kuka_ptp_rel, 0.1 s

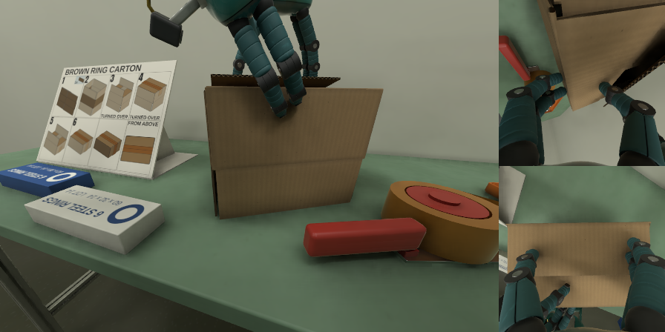R joints 121 56 -83 92 -80 85 -34, 547 -112 218, 22 0 -97, 10 -99 2, 126, tips 0 -75 145, 12 74 146, -12 75 146. L joints 97 44 -59 123 -114 71 99, 435 -84 187, 38 -55 -75, 91 7 41, 50, tips 0 35 145, 12 -35 147, -12 -31 146. Torso joints 447. Base. Head -8 22. Camera 196 -13 175, 92 -13 -37, -14 -99 0

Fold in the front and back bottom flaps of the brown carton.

R: PTP_REL {A1 -0.71, A2 -0.09, A3 0.04, A4 -0.31, A5 0.46, A6 -0.20, A7 -0.22}
L: GRIP(35.6)
L: SET_thumb({thumb_x 0.0, thumb_y -1.0, thumb_z 0.0})
L: SET_index({index_x 0.0, index_y 0.6, index_z 0.9})
L: SET_middle({middle_x 0.0, middle_y 1.0, middle_z 0.0})
